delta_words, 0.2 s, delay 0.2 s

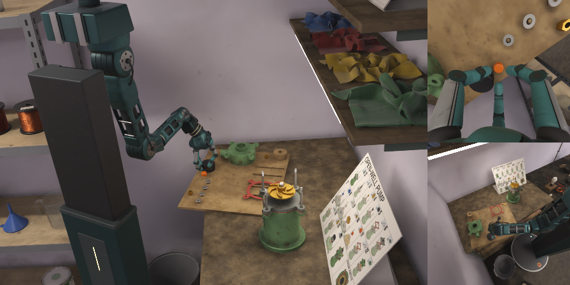R -125 976 1627, 0 100 -1, -100 0 -6, 32, tips 0 -24 152, 21 12 152, -21 12 152. Base. Camera 1041, -4 47 88, 100 8 0

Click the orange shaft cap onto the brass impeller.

R left 1 down 17 away 2 tipaway 0 open 1t500500500i501500500m500500500 B500500500
